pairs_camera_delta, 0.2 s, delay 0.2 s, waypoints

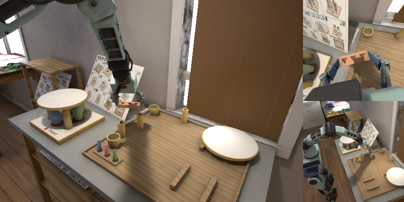R -103 10 884, 4 53 85, 100 5 -7, 104. Base. Camera 539, 2 -90 -44

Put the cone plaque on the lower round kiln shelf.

position x=-59 y=-13 z=-6 rotation rx=+1.1 ry=-26.2 rz=-11.7 grip=-11 | base forward=+0 left=-1 turn_left=+0.0
